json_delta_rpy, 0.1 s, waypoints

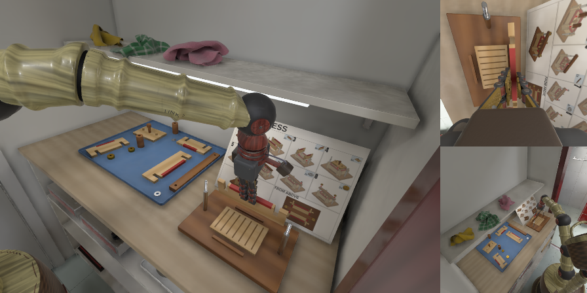R 671 -355 132, 25 5 -97, 95 18 26, 11. Base. Camera 278 -572 554, 64 56 -52, 69 -72 6

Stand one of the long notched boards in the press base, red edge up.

{"arm": {"position": {"x": -0.1, "y": -0.2, "z": -19.1}, "rotation": {"roll": -0.2, "pitch": -0.1, "yaw": -0.1}, "grip": 0.00}, "base": {"forward": 0.9, "left": -0.7, "turn_left": 0.0}}
